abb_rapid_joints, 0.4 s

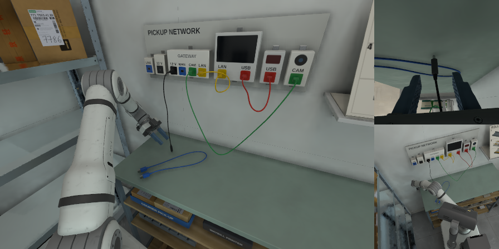R joints -41 50 80 141 -87 -41, 558 243 62, 5 -77 -63, 99 10 -4, 43. Torso joints 470. Base. Camera 44 -264 549, 72 50 -49, 55 -83 -4
MoveAbsJ [-40.5,49.6,79.9,141.4,-87.4,-41.0], vmax, fine, tool0;
g_MoveTo 42.5;
Set_torso [469.5];
Set_base [0.0,0.0,0.0];

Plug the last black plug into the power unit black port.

MoveAbsJ [-40.4,49.7,80.3,141.3,-87.0,-40.8], vmax, fine, tool0;
Set_base [0.1,0.0,0.0];
